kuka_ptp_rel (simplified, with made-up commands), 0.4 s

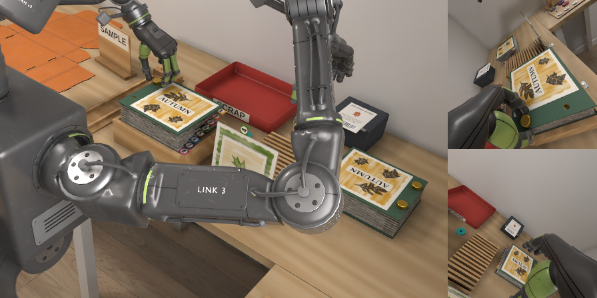R joints 117 69 -75 102 88 -96 33, 449 -354 1105, 0 1 -100, 100 -1 0, 96, tips 15 -12 123, 21 106 124, 4 106 125, -13 107 122, -28 104 102. L joints 96 38 -90 88 114 -63 -34, 506 78 914, 0 0 -100, -16 99 0, 29, tips 15 -24 125, 24 -67 125, 6 -68 125, -10 -40 65, -21 -39 60. Torso joints 299. Base. Camera -381 -715 1632, 66 43 -62, 59 -80 7

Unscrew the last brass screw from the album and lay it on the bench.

R: PTP_REL {A1 0.14, A2 -0.10, A3 0.05, A4 -0.03, A5 0.04, A6 -0.17, A7 0.06}
L: PTP_REL {A1 -2.40, A2 -14.13, A3 3.90, A4 -24.28, A5 10.22, A6 -28.57, A7 -45.05}
L: GRIP(27.1)
L: SET_thumb({thumb_x 0.1, thumb_y -1.2, thumb_z 0.1})
SET_torso({t1 -0.8})
SET_base({forward 0.0, left 0.3, turn_left 0.04})
